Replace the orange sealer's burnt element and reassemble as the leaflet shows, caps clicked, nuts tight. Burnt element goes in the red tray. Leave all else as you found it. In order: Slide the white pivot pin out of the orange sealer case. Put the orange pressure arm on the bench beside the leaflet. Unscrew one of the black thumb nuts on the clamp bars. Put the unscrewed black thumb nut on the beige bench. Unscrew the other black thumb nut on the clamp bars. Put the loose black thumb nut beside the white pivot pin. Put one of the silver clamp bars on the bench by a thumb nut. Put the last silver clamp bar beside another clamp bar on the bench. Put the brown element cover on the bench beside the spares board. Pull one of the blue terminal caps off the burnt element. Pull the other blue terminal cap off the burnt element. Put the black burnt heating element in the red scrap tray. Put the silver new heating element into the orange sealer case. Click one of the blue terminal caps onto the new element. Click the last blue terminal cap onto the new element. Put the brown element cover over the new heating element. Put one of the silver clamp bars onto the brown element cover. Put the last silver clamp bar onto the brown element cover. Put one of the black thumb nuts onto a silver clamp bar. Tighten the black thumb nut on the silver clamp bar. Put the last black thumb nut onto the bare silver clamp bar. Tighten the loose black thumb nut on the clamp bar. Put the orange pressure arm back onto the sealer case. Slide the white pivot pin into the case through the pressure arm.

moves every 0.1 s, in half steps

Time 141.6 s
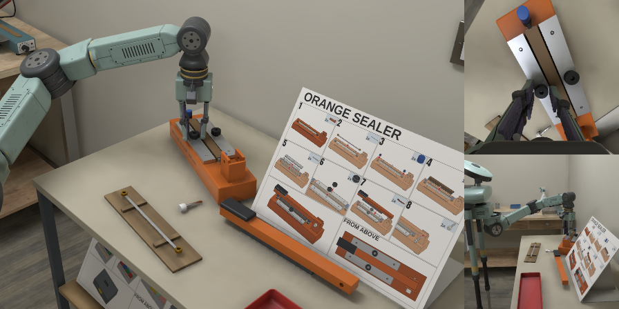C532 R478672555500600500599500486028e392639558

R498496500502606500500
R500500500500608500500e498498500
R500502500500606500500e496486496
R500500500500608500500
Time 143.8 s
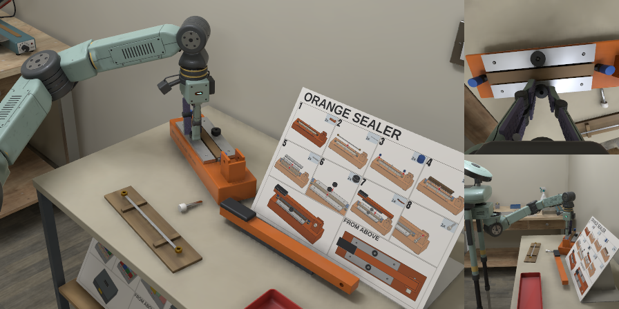C532 R478672555500600500540500408022e392640558

R500500500500396500500
R500500500500394500500
R500500500500392500500
R500500500500392500500
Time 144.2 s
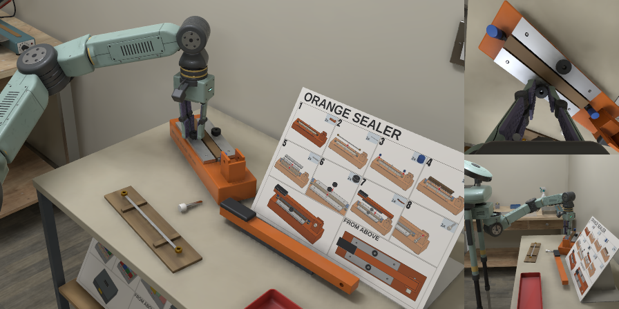C532 R478672555500600500594500465022e391635557

R500500500500392500500
R500500500500396500500e493470489
R500500500498394500500
R498500498498392500500e498490496
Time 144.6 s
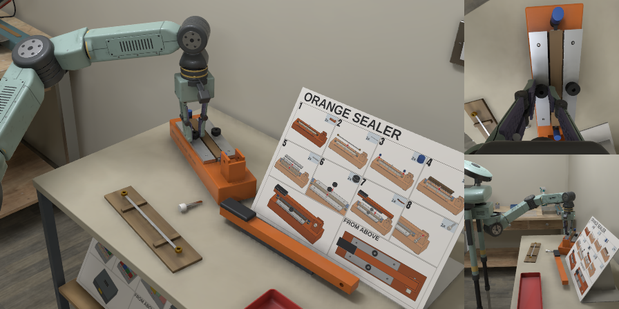C532 R478672555500600500590500544022e389629554

R498500498500392500500e500500500
R498500498500394500500
R498498498500392500500e500500500
R500498498500392500500
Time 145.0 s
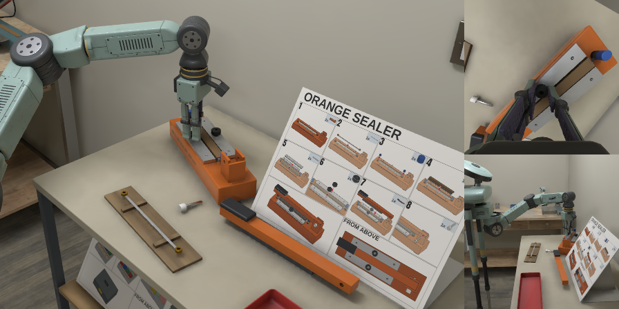C532 R478672555500600501529499596022e389629554

R500498498498398500500e502500500
R500496498498422500500e503512506
R500498498500448500500
R500498498500472500500
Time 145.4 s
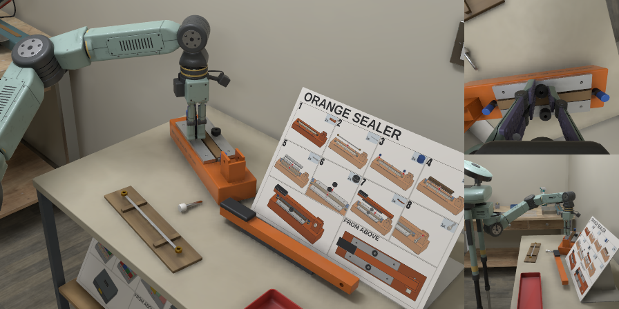C532 R478672555500600500469500595022e389629554

hold
hold
R500484498
R498468500500502500500
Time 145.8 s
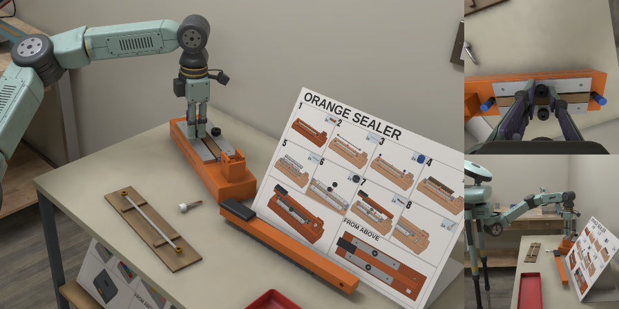C532 R478671555500600500466500594022e389629554

R490462505500508500500
R481468514500516500500
R468486525500524500500
R459504530500530500500
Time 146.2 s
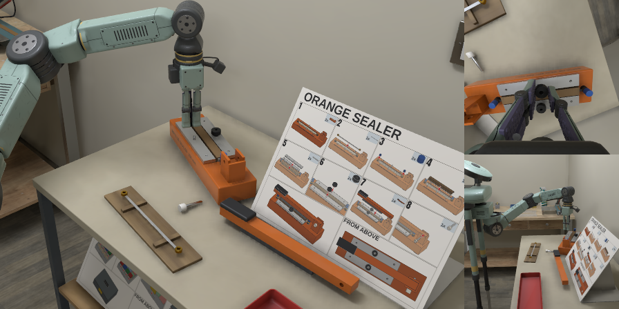C532 R474664558501600500477500597022e387627554

R455514532500534502500
R455514534500534502500
R455516534500534500500
R455520534500534500500
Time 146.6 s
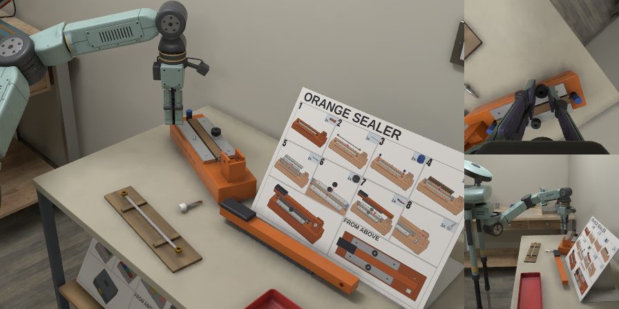C532 R465667565500600500499500600022e377631557

R455530532500534500500
R455540532500534502500
R462554528500530502500
R470564523500524500500
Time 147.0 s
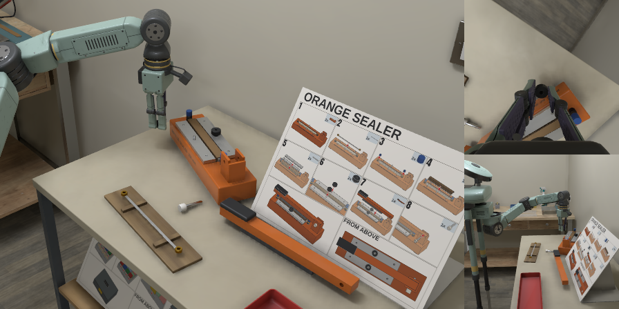C532 R454676572500600500528500596022e368638560

R481560514500514500500
R492548505
R498536500
R500524500500500500500
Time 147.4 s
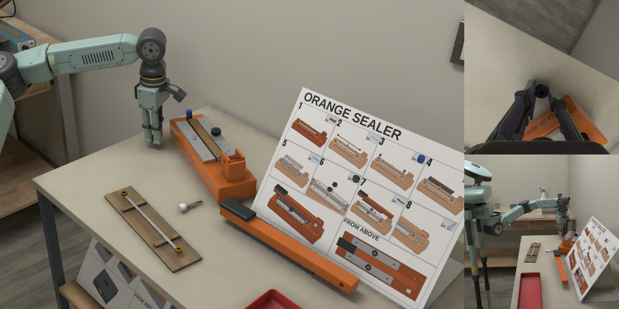C532 R452687574500600500534500594022e364644562

R500512502
R500506500500500500512
hold
hold
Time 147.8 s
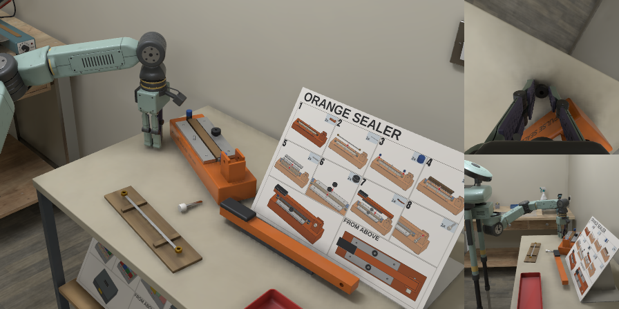C532 R452689574500600500534500594029e364645562

hold
hold
hold
R500478500
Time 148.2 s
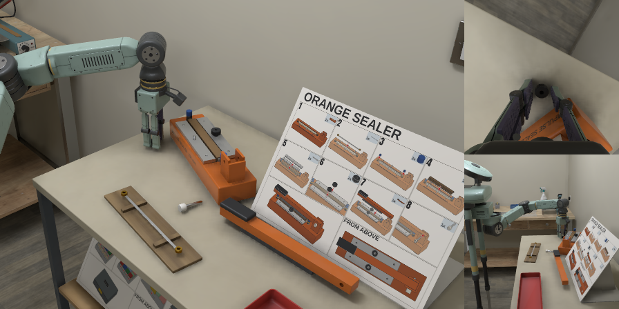C532 R452689574500600500534500594034e364645562

R502454500500502500500
R510428497500508500500
R518416494500516500500
R527426489500526500500
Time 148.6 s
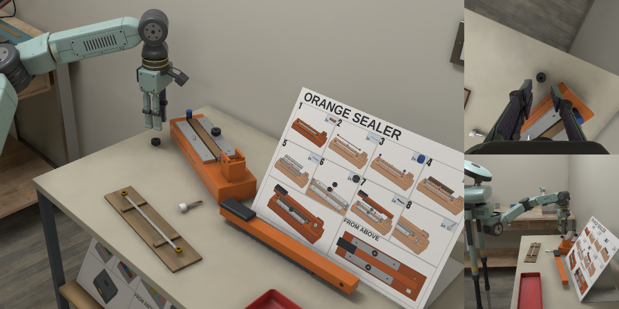C532 R454673573500600500542500591034e367638560

R533446489500534500500
R537468488500536500500
R537482488500536500500
R539490486500538500500
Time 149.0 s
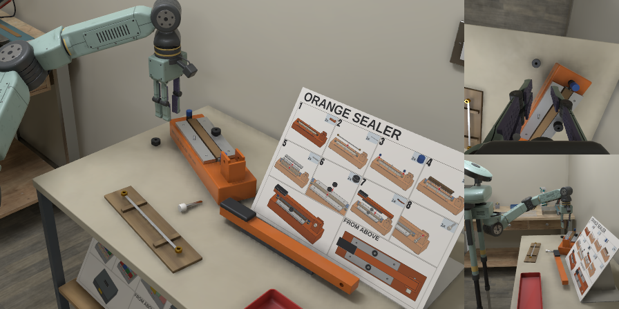C532 R463666571500600500565500576034e377635559

R537496486502536500500
R537500486502536500500
R537502488500536500500
R539502488500538500500
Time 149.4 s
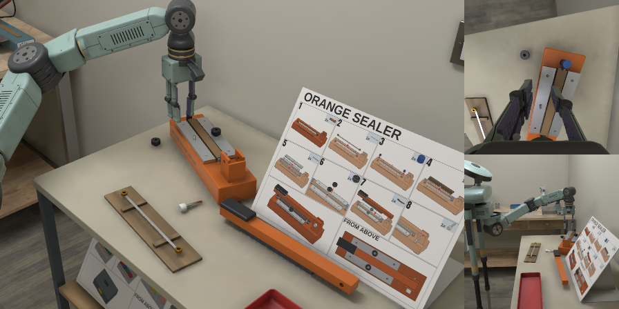C532 R471666568500600500584500555034e386636558

R539502486500536500500
R537500486500536500500
R537500488500536500500
R537502488500536498500
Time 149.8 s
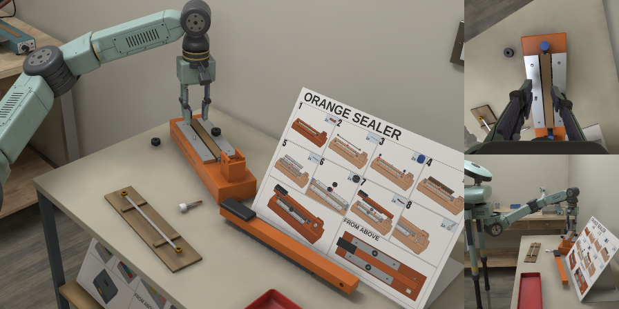C532 R479666565500600500596501529034e394636556

R537502486502536498500
R537500486502536500500
R537500486500534500500
R533500489500532500500
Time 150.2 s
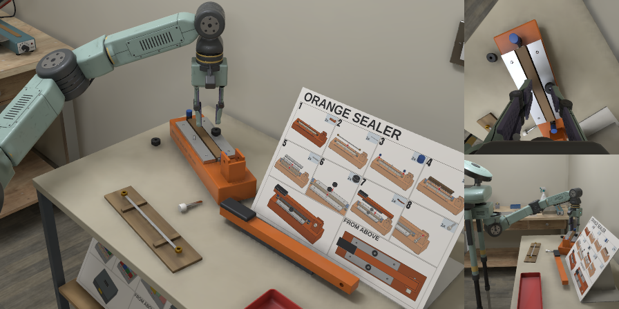C532 R487666562500600500600500502034e403637554

R527502491500526500500
R520500494500518498500
R514500497502512498500
R506500497502506500500
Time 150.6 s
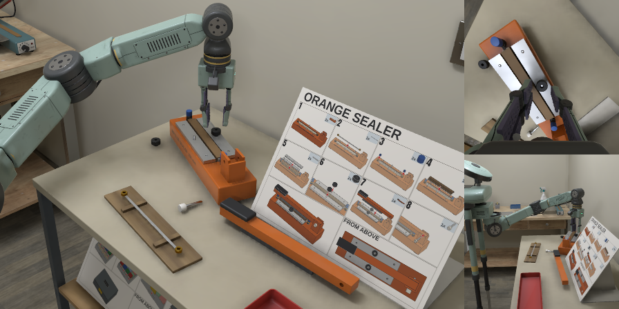C532 R491666561500600500599500490034e407637552

R502500498500502500500
hold
hold
R498516500
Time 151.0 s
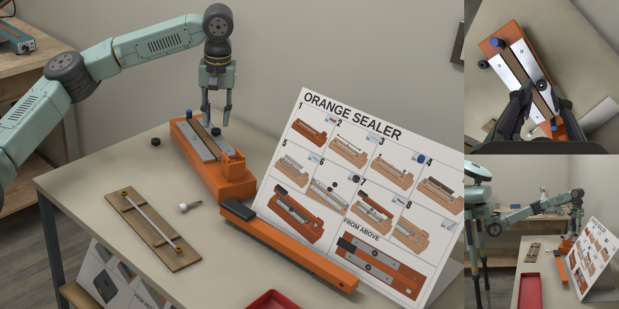C532 R491666561500600500599500489034e407637552

R498530502
R500530502
R502522500
R500512500
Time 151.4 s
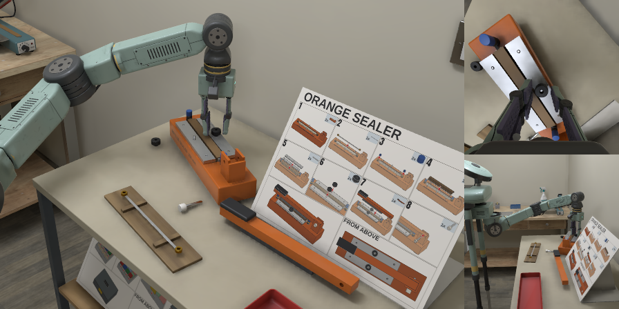C532 R491673561500600500599500489034e406640553

R500506500
R500502500
hold
R500500500500500500482
hold
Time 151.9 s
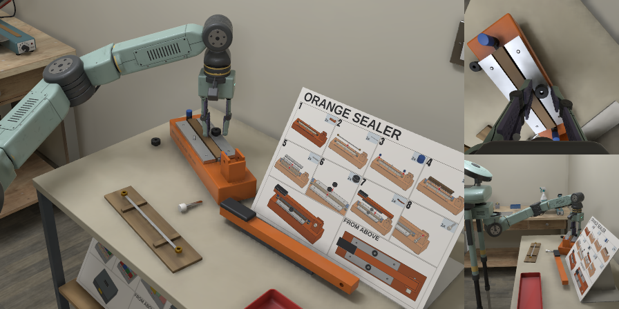C532 R491673561500600500599500489034e406641553

hold
hold
hold
hold
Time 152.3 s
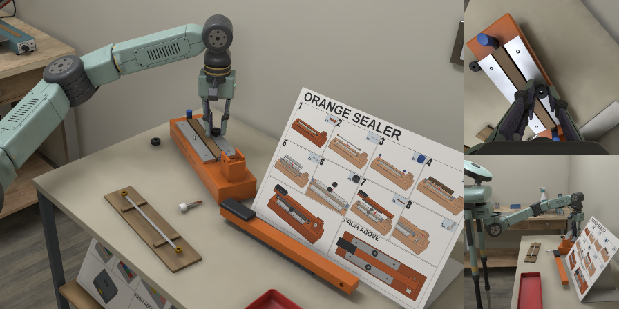C532 R491673561500600500599500489022e406641553

R498500500500500500492
hold
hold
R498500500500500500504
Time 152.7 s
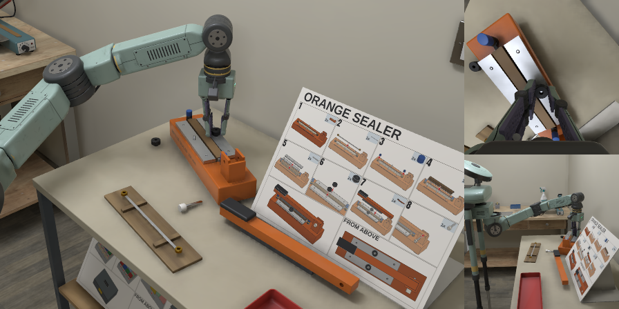C532 R491673561500600500599500489022e406641554

hold
hold
hold
hold
R498500500500456500500
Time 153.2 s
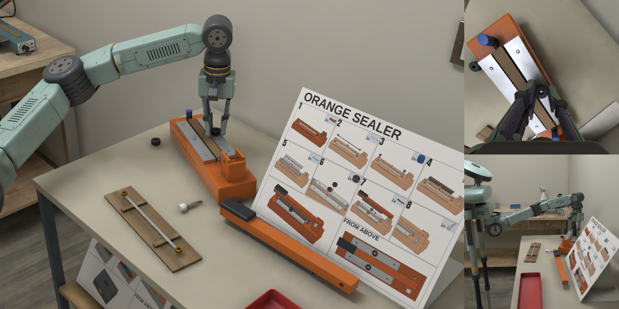C532 R491673561500600500600500494022e406641554

R498500500500410500500
R498500500498394500500
R498500500498392500500
R498500500500392500500
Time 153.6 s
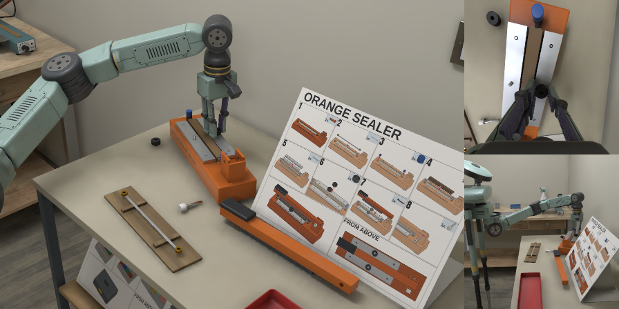C532 R491673561501600500575499566022e405639553

R498500500500392502500
R498500500500392502500
R498500498498392500500
R500500498498392500500
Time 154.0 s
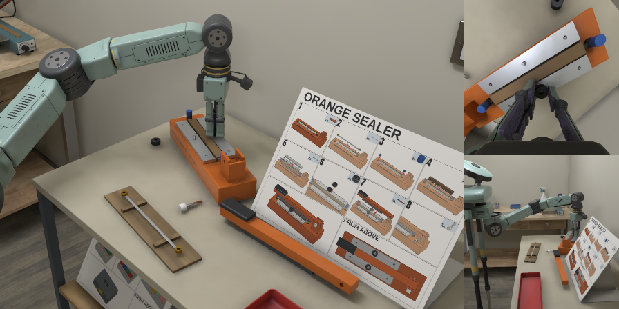C532 R491673561501600500503500600022e404636552

R500500498500394500500e500494498
R500500498500394500500
R500500498498396500500
R500500498498392500500
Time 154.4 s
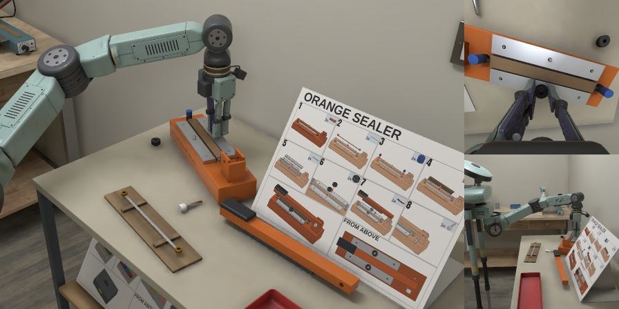C532 R491673561500600500438500578022e404634552

R500500500498392500500
R500500500498396500500
R500500500500394500500
R500500498500396500500
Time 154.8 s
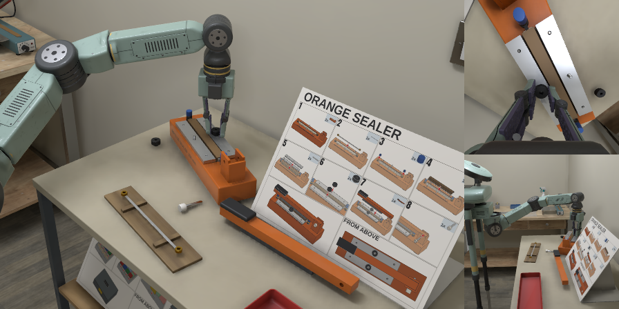C532 R491673561500600500400500498022e403631550

R500500500500394500500
R500500500500394500500
R500500500500394500500e502504502
R500500500500396500500
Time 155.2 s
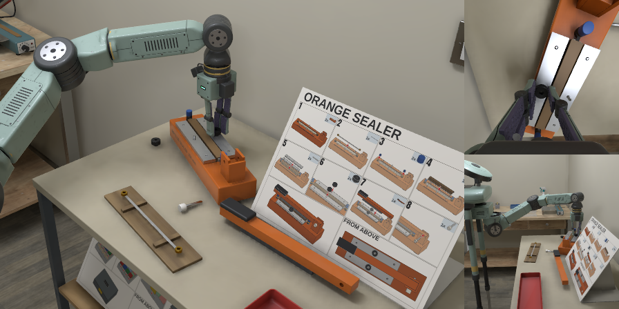C532 R491673561500600500433500426022e403629550

R500500500498400500500
R500500500498420500500
R500500500500448500510
R500500500500474500506
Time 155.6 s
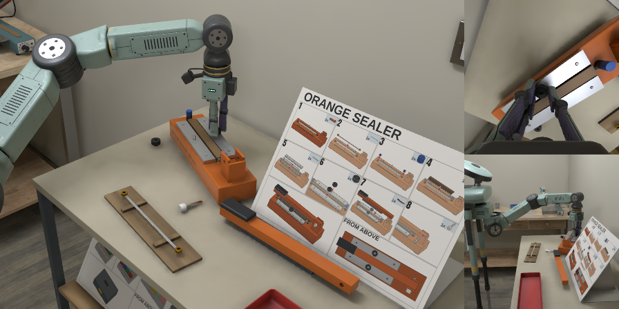C532 R491673561501600500478501402024e403627548

hold
hold
R500500500500508500500
R500500500500546500500
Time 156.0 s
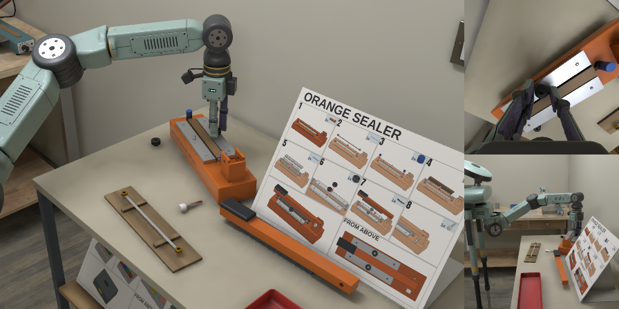C532 R491673561501600500477500403028e403626548

R500500500500586500500
R500500500500604500500
R500500500500606500500
R500500500502608500500
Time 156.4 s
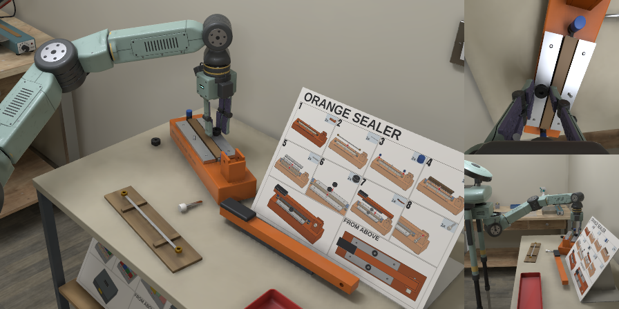C532 R491673561501600500413500450028e403630550

R500500500502608500500
R500500500500608500500
R500500500500606500500
R500502500500606500500
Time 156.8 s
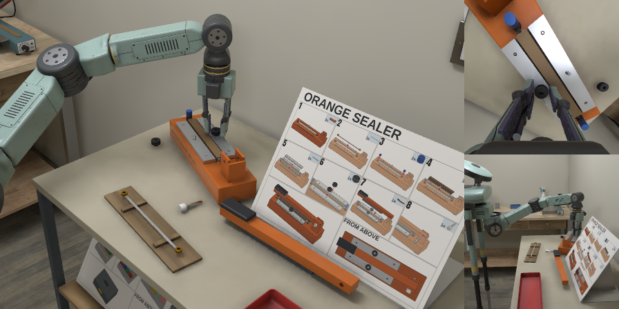C532 R491673561501600500405501530028e404633551

R500500500502608500500
R500500500502606500500
R500500500500608500500
R500500500500610500500
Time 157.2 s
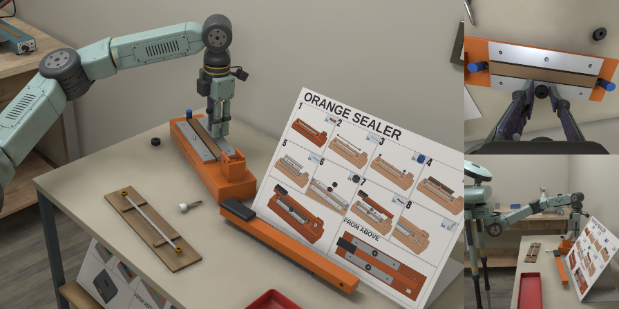C532 R491673561500600500457500590028e404636552

R500500500500608500500
R500502500500606500500
R502500500500608500500
R500500500502608500500
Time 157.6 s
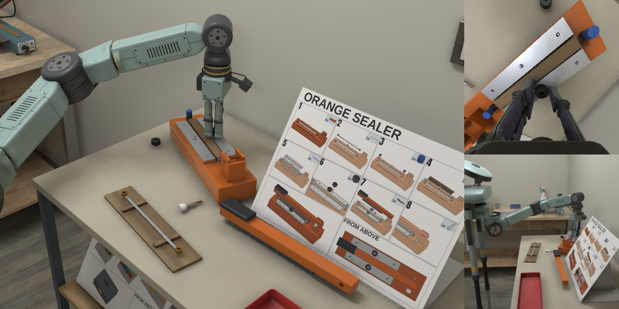C532 R491673561500600500527500596028e405639553

R500500500500608500500
R500500502500606500500
R500500500500606500500e498494498
R500500498500606500500
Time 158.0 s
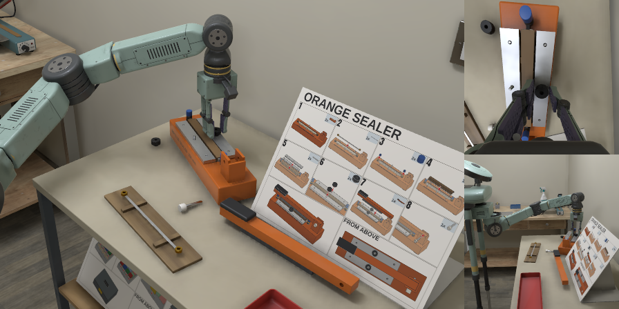C532 R491673561500600500593500537028e406639553

R500500500500606500500
R500502502500608500500
R500500500500608500500
R500498498500606500500e500500500
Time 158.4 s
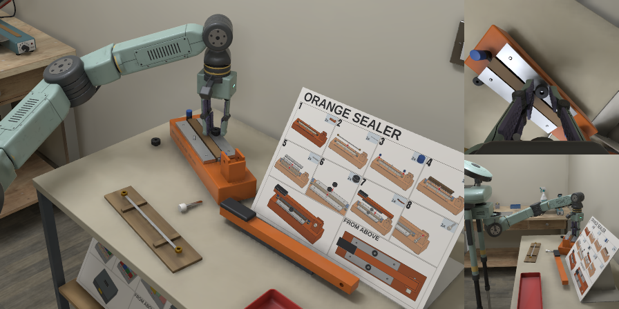C532 R491673561500600500590500457028e406641553

R500500500500606500500e492486497
R500500500500606500500
R500500500500600498500
R500500500500580498500
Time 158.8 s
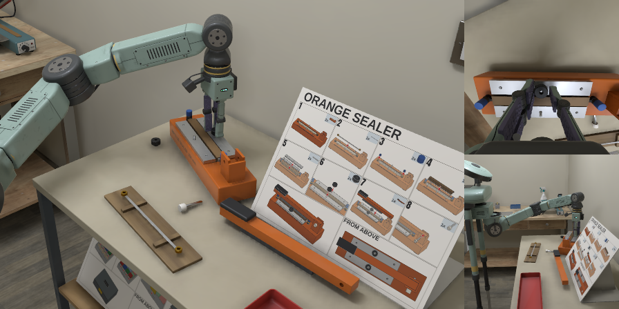C532 R491673561500600500535499406028e406640553

R500500502502554500500
R500500500500526500500
R500500500500508500500
R500500500
